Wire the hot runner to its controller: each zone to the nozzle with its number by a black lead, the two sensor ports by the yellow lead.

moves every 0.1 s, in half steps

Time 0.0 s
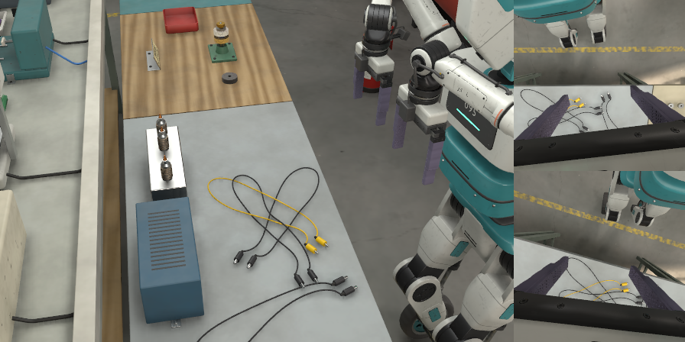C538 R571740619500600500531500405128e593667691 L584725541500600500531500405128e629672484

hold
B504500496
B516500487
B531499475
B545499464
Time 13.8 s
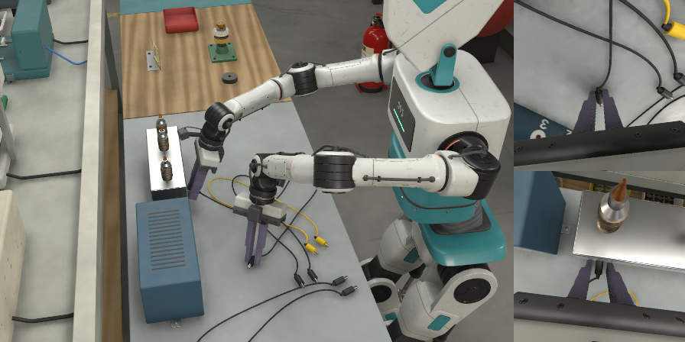C538 R448800605466594495483499598029e529737657 L492810548486594469591500459014e536708515

R512480500 L500474500
R528462500499494498500 L499448498500502500500
R553456488506474494500 L492432491502520499500
R575464475510454490500 L484432481502540496500
R585480462512440488500 L478454474504556495500
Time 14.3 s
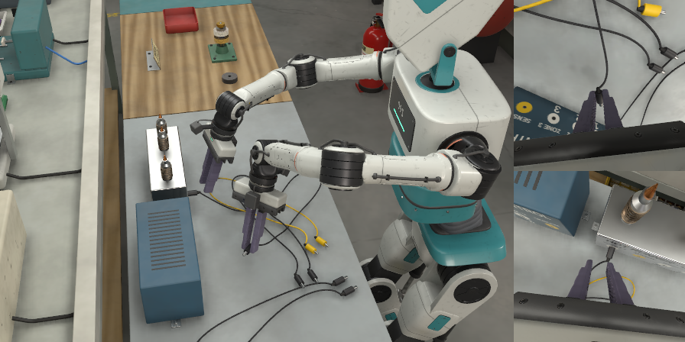C538 R461791601472596492460496591029e529734663 L490796546481595474581500441014e539701508

R584494458511434487500 L472478472503564498500e521484441
R583504456511430487500 L469494470502570499500e522492443
R581508455507430489500 L463502468498570501500e522502446
R581508455505430488500 L452512465498568504500e517516453
R581506455503430489500 L441518467497560506500e511524463
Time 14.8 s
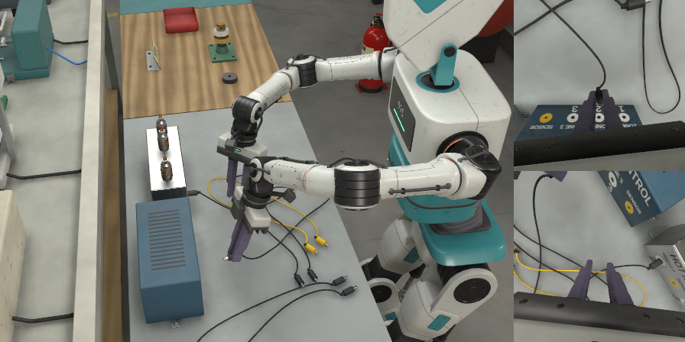C538 R483791589489598486412497547029e529734663 L479796537469595490530500405014e544700493

R581506455499430491500 L442522476499538505500e499528487
R579508456497430490500 L452522484499518503500
R579508456495432491500 L474514494
R581506455492432493500 L492504498
R582506457489430493500 L500500500
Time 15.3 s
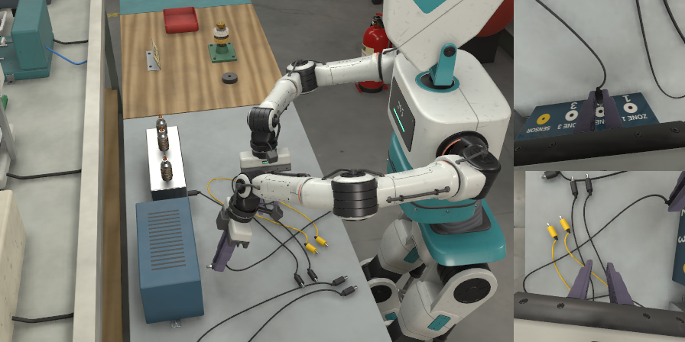C538 R505793577507598480401504484029e529737659 L470800534466594494517500402014e544705492

R580506458487432494500
R575506458484434496500
R572506461484438496500
R555504468487452498500
R538504478490468499500
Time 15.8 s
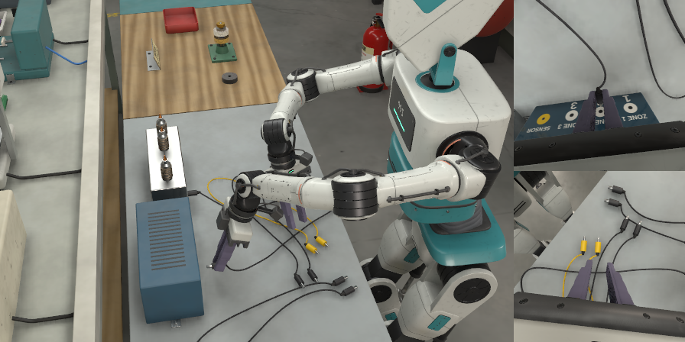C538 R523795566522595476424501435029e529741654 L470800534466594494518500402014e543705492

R518502492495484499500
R506500499
hold
hold
L487500501
L476500502
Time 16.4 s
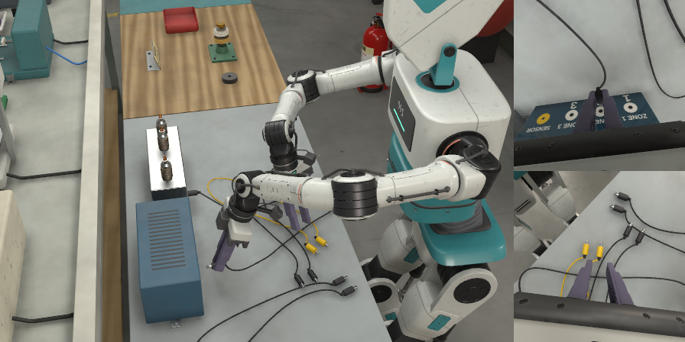C538 R525795566523594475427500431029e529742654 L469799535466594494518500402014e543706492

L475502501
L477500497
L479500496
L482500497
L480500498
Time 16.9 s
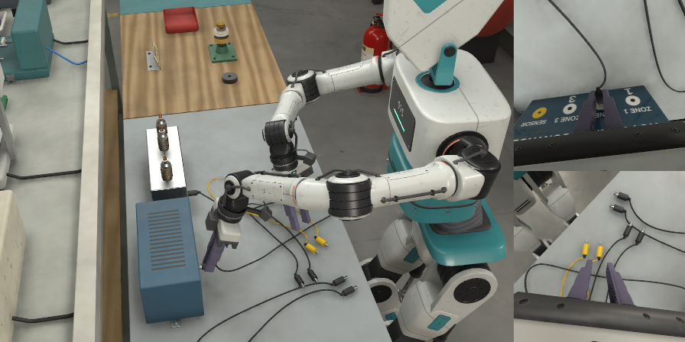C538 R525795566523594475427500432029e529742654 L464800534467594494518500402014e541709495

L476498495
L474498494
L468500493
hold
L476500495
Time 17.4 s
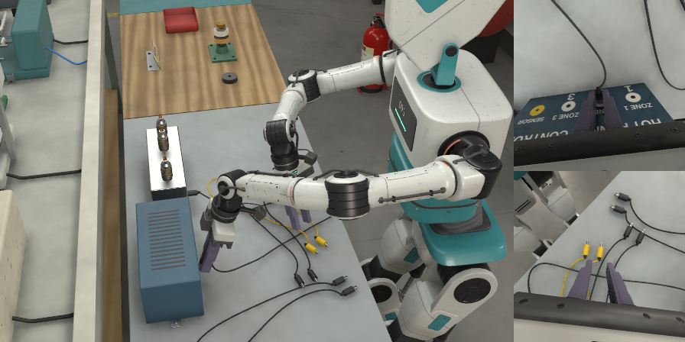C538 R525794566523594475427500432029e529742654 L462800534469595494518500402014e540711498

L489500497
L499500498500500507500e505484493
L502498499e502486496
hold
L501498502
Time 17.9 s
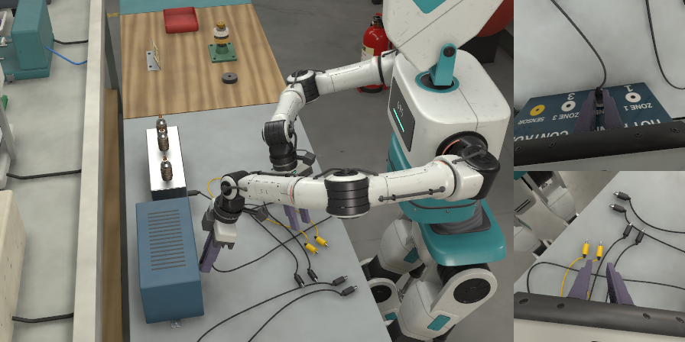C538 R524795566523594475427500432029e529742654 L462800534467594494517500402014e541709496

hold
R501502497 L500498500500500500515
R512518488502500503500 L497498499
R522536478505500504500 L495498499
R528548472506500506500e507526468
R526556473506500506500
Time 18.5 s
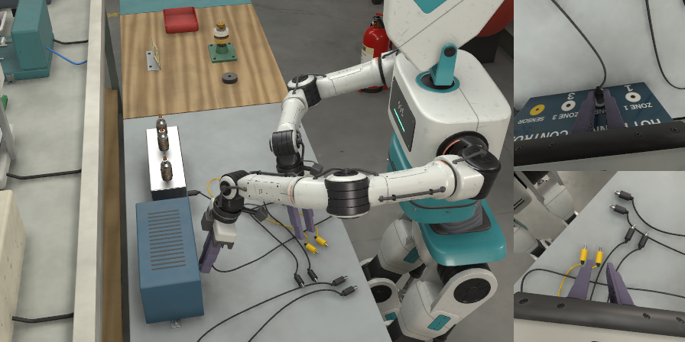C538 R528801562521595478427500432029e530745649 L461800534467594494518500402028e541709497

R518550483503500505500
R508536493501502502470
R502518499
R500506500500500500500
hold
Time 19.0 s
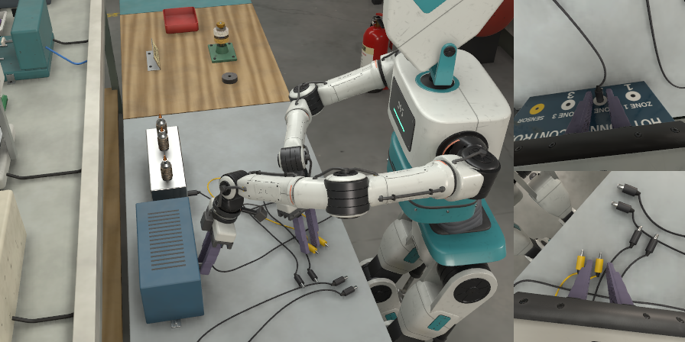C538 R531810559519596480427500432019e531749647 L461800534467594494517500402029e541709497

hold
hold
R500496500
R500476500
R499454503500502500500
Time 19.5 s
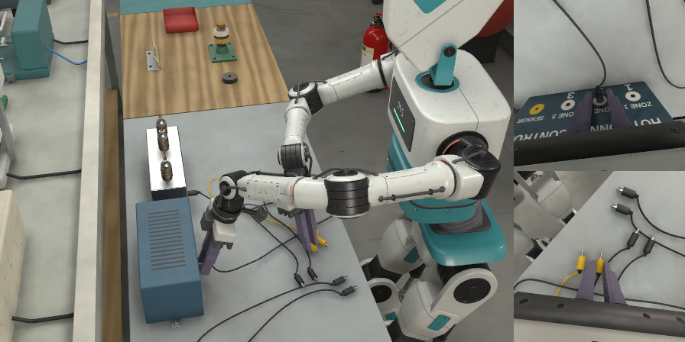C538 R531806559519596480427500432014e531748647 L461800534467594494518500402029e541709497

R484438516503514501500
R465432532507530500500
R447450552512548500500
R433474567514560501500 L501498502
R425492574513568502500 L511482503
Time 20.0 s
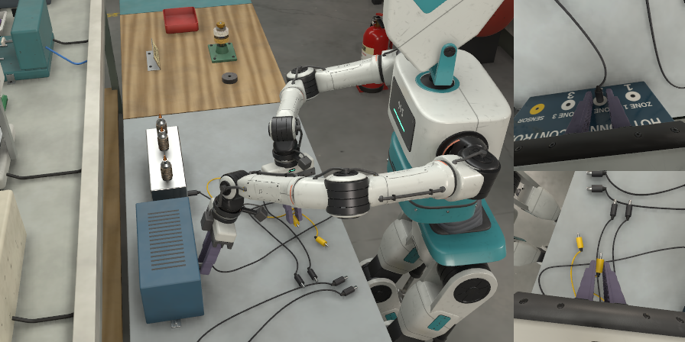C538 R518794572510598482406504466014e529740655 L462799534467594494517500402029e541709497

R422498573511570503500 L526464508499502498500
R425500574510568506500 L550458522493512492500
R425502574508568507500 L574466536488522484500
R425502574504570507500 L588480548484530477500e502468515
R425502574501570506500 L597492555484536472500e494474529
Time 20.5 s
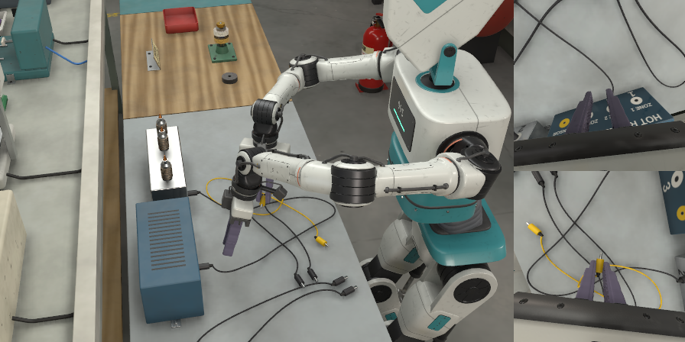C538 R498794592496599487405500532014e531737668 L479791542477597490499490401029e543700496

R425502574501568506500 L601502559484542468500e489486537
R424500572500568507500 L603508562484544465500e486496543
R424500572498570508500 L604510564487544466500e484500548
R425502574496570509500 L606510563489544465500
R421504571494568510500 L603510562491544464500
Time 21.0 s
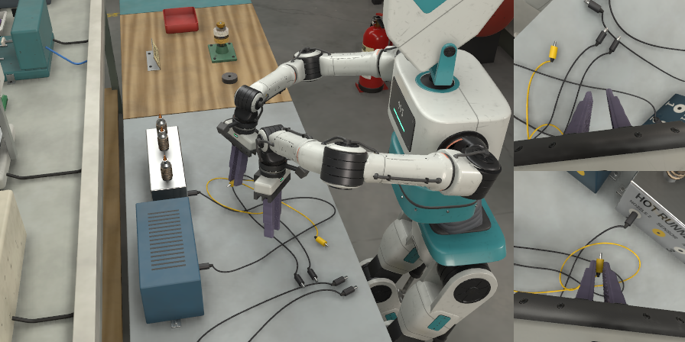C538 R477794613482598492444497583014e535737677 L508793559501598481455484412029e539699507

R416506567493566511500 L602510561493542465500
R415512556492556509500 L596508558496538465500e486520552
R416518542493544508500 L588508553500534468500e488522551
R431522521497526506500 L565506541501526474500e493516536
R451522503498510504500 L542504524502518483500e495514524
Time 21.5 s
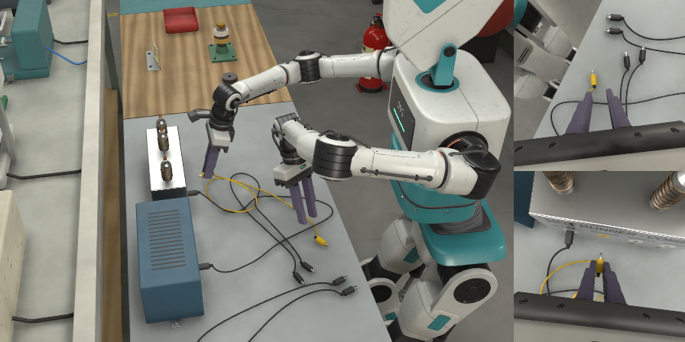C538 R457799625474596495482500598014e534738675 L530795571521594475427498432029e536704520

R474512494499502503500 L520502511
L506502503501502497500
L500500500
hold
R499500498
R489498497
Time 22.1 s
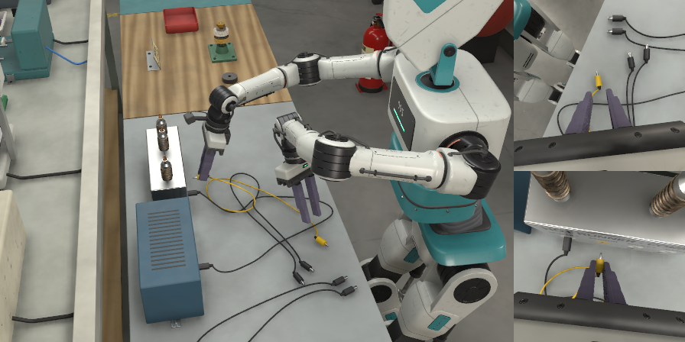C538 R455800624473596495483500598014e533738673 L532795572523594475425500434029e536705522

R480496493500498500500
R478496494
R482498497
R486498496
R489500497
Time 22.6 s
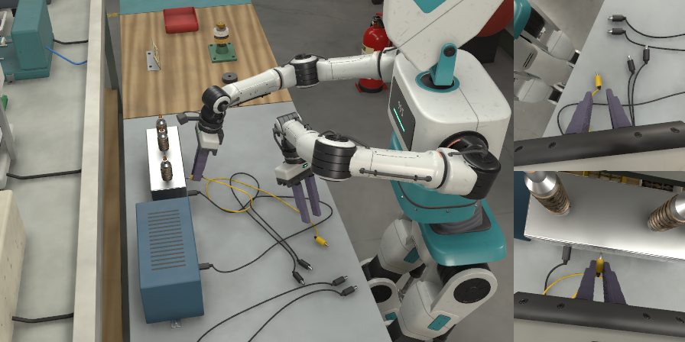C538 R450799623473596495482500598014e531737668 L532795572523594475425500433029e536705522

R489500497
R490500499
hold
hold
R484500496
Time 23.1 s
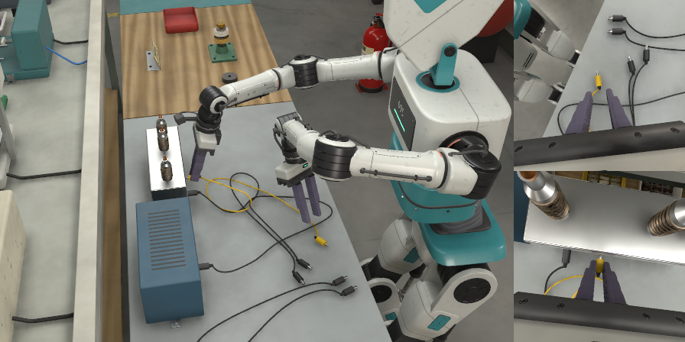C538 R449799623473596495482500598014e530736666 L532795572523594475425500433029e536705522

R474500494
R471500494
R468500493
hold
R479500496
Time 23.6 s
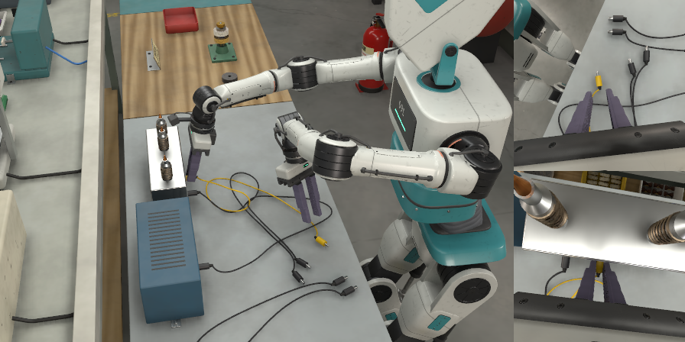C538 R446799622476597496482500598014e529735660 L532795572523594475425500433029e536705522

R490500499
R500500500
R503500501
hold
hold
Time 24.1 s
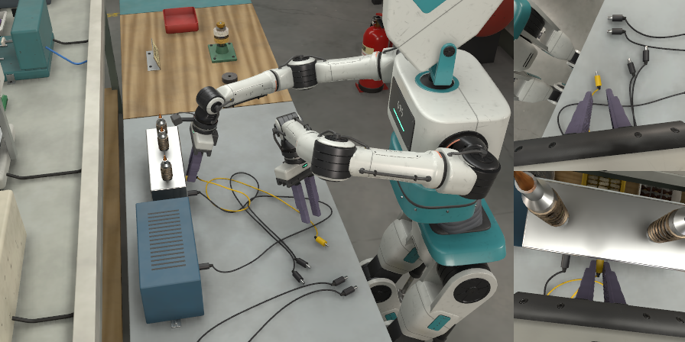C538 R446799622473596495482500598014e529736664 L532795572523594475425500433029e536705522

R499498498500500500515 L512518488
R496498498 L522538478498498501500
L528554472
R495500499 L526558473500498500500
L518550483
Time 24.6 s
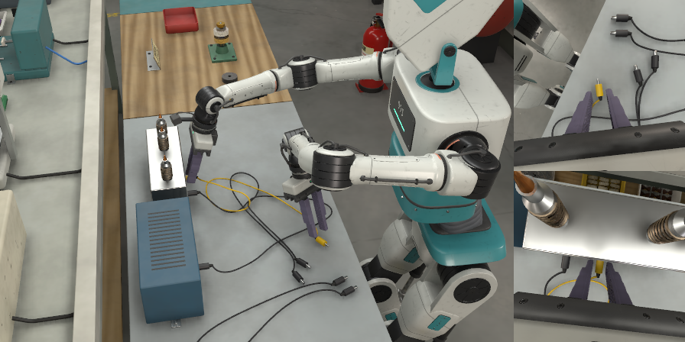C538 R446799622473596495482500598029e529736663 L537805567523594474426500432029e536710518

R500500500 L508536493500498500471
L502520499
hold
hold
hold
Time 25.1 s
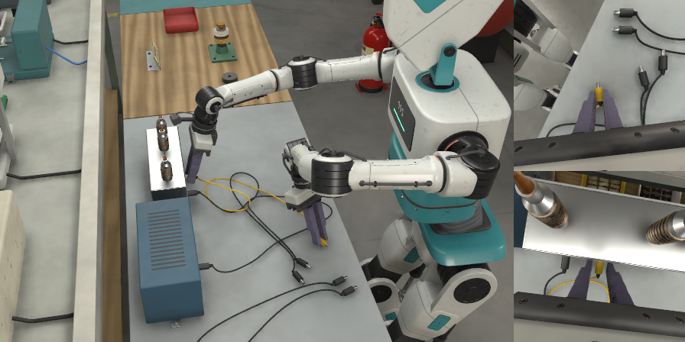C538 R446799622473596495482500598029e529736663 L538810566523594475427500432014e535713517

hold
R502496499 L500496500
R513480502 L500476500e502480496
R527462503502494499500 L498454501500504500500e504466495
R551456500504474495500 L482438501504516500500e507460492
R571460495504452491500 L466434501509532499500
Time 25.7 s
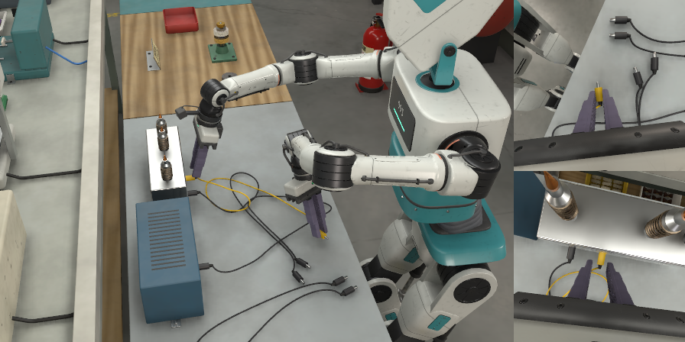C538 R452792622474596494474499596029e531734669 L537802566522594475423500436014e536707516

R580474490506438490500 L448450502513548502500
R581486488506432490500 L436472505515560503500
R581496488503430489500 L430490504515566503500
R578500487499430491500 L430498504512568505500e500504496
R575500486498430492500 L430498506510568506500
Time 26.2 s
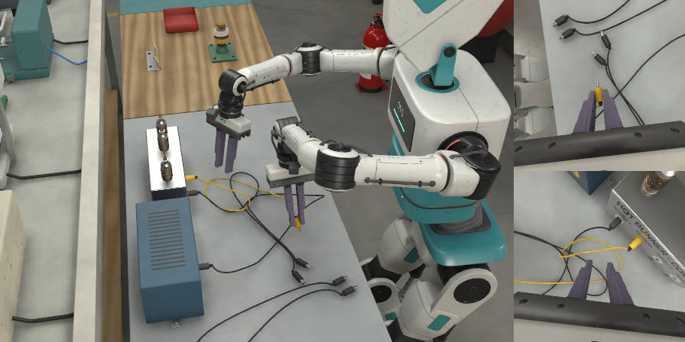C538 R473789619488598486423500563029e535734680 L520794567508598480401505486014e537705513

R575500486496430493500 L430498506508568507500
R575502486494430494500 L429502505507568508500e501500497
R575502486493430495500 L430502504505568509500
R576500488489430497500 L431500505501570509500
R576500488487432498500 L430500506499570510500
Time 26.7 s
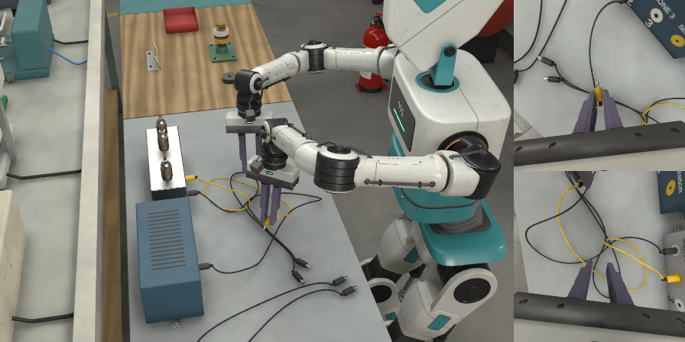C538 R494789615504597477400504502029e540736687 L501794569490598485412498548014e537706513

R574500487486434499500 L429500505497568511500
R569500488484436500500 L428500503494568510500e499502505
R555500491487450501500 L426502504491568512500e500500507
R538500494491466501500 L421504504489566513500
R519500496496482500500 L417512500488560512500
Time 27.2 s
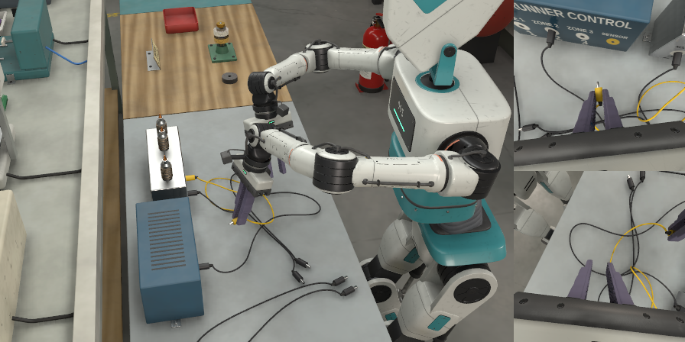C538 R510789612515594471412500453029e544738691 L481795571473596491459497591014e536708515

L414520495490550510500
L427522494495530507500
R500500500 L450520494498512504500
L475512496
hold
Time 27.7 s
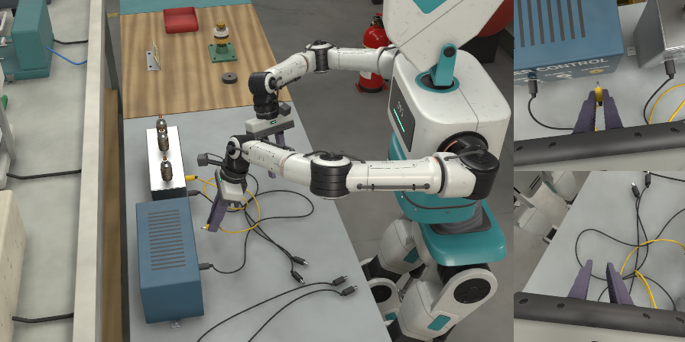C538 R511789612516594470413500451029e544738691 L464800570467594494482500598014e535716520

hold
hold
L488500500
L477500497
L477500497500502500500
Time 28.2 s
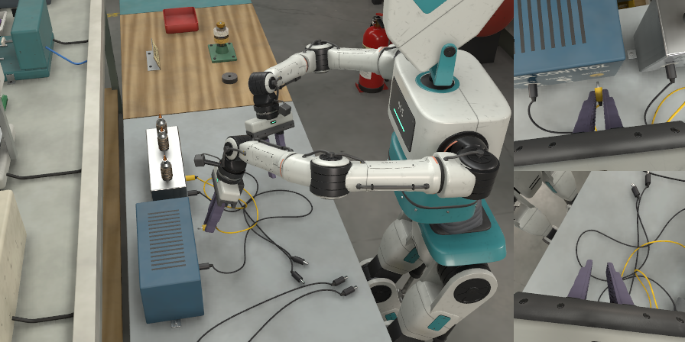C538 R511789612516594470413500451029e544738691 L462800569467594494482500598014e535717521

L479500496
L482500497
L482500497
L480500498
L474500494
